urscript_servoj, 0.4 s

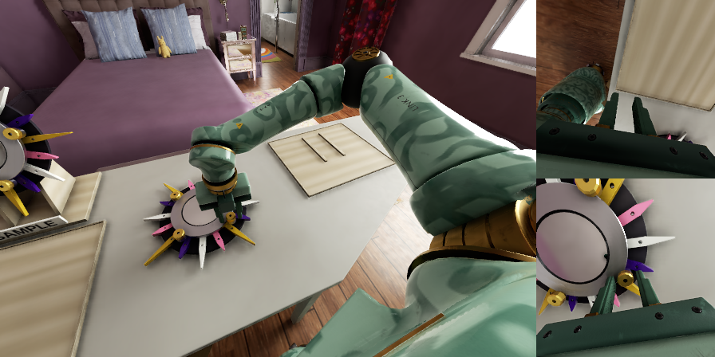R joints 116 34 -112 113 -114 85 -108, 486 -135 48, 0 0 -100, -34 -94 0, 35. L joints 99 67 -67 132 145 -130 7, 414 277 163, -1 0 -100, 96 -27 -1, 24. Torso joints 171. Base. Head -37 46. Camera 211 -48 468, 55 -42 -72, -60 -80 0
servoj([2.0297, 0.5979, -1.9494, 1.9688, -1.9883, 1.4915, -1.8815]) # right
rq_move(174) # right
servoj([1.7212, 1.1643, -1.1765, 2.2979, 2.5370, -2.2754, 0.1233]) # left
rq_move(199) # left
set_torso([0.171])
set_base([0.000, 0.000, 0.0000])
set_head([-0.6450, 0.8045])

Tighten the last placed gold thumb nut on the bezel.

servoj([2.0921, 0.5780, -2.0268, 1.9686, -1.9227, 1.4133, -2.6551]) # right
rq_move(214) # right
